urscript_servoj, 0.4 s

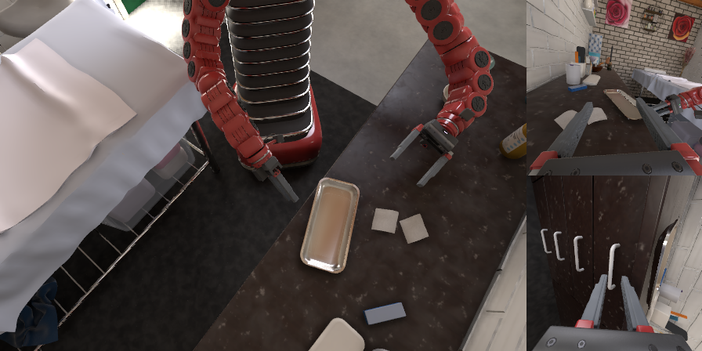R joints -19 2 17 22 -124 15 -123, 643 -35 111, 65 48 -59, 42 42 80, 26. L joints 82 17 -22 0 60 -27 77, 657 250 251, 61 -79 -7, -75 -61 25, 80. Torso joints 622. Camera 918 -109 941, -39 0 -92, 12 99 -5
servoj([-0.3356, 0.0341, 0.2958, 0.3810, -2.1606, 0.2533, -2.1434]) # right
rq_move(173) # right
servoj([1.4324, 0.2979, -0.3822, -0.0022, 1.0543, -0.4776, 1.3518]) # left
rq_move(0) # left
set_torso([0.622])

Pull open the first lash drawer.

servoj([-0.3282, 0.0336, 0.2997, 0.3878, -2.1679, 0.2589, -2.1218]) # right
servoj([1.4733, 0.3029, -0.4061, -0.0117, 1.0471, -0.4714, 1.3510]) # left
set_torso([0.607])
